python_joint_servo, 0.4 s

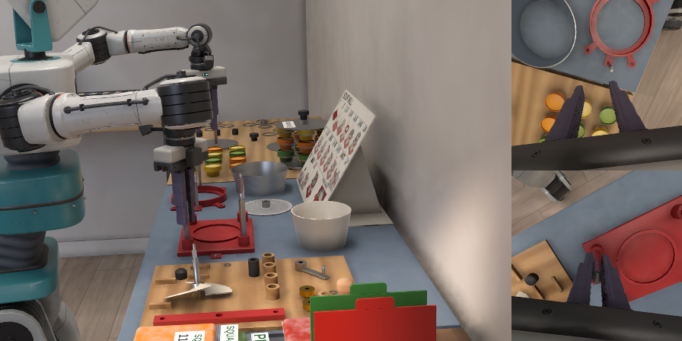R joints 98 33 -100 122 -87 82 -44, 346 -95 82, -1 0 -100, 74 68 -1, 13. L joints 116 61 -111 84 -78 93 -56, 491 409 178, 0 0 -100, -98 -21 0, 40. Torso joints 375. Base. Camera 150 -1562 571, 23 94 -26, 97 -25 -4
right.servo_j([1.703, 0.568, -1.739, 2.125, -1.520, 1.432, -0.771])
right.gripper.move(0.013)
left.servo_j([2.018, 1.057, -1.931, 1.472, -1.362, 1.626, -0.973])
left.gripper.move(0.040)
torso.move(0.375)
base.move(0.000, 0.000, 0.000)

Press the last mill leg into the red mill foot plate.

right.servo_j([1.693, 0.567, -1.746, 2.124, -1.535, 1.425, -0.769])
right.gripper.move(0.000)
